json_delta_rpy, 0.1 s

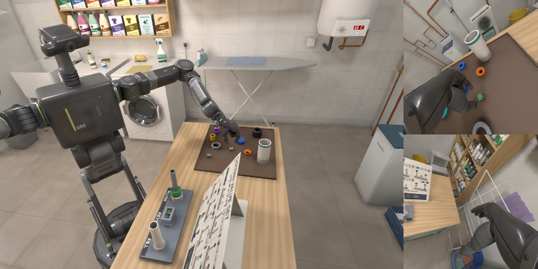R 543 -268 1319, 0 0 -100, 100 0 0, 96, tips 15 -12 123, 21 106 124, 4 106 125, -13 107 122, -28 104 102. L 354 586 922, 0 0 -100, -58 -82 0, 16, tips 15 -25 124, 15 -68 125, 6 -44 74, -10 -40 66, -22 -39 60. Base. Camera 1071 -82 1654, -68 46 -57, 59 80 -6

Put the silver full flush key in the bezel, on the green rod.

{"left": {"position": {"x": 0.1, "y": 0.4, "z": -3.0}, "rotation": {"roll": 0.0, "pitch": 0.3, "yaw": -0.3}}}
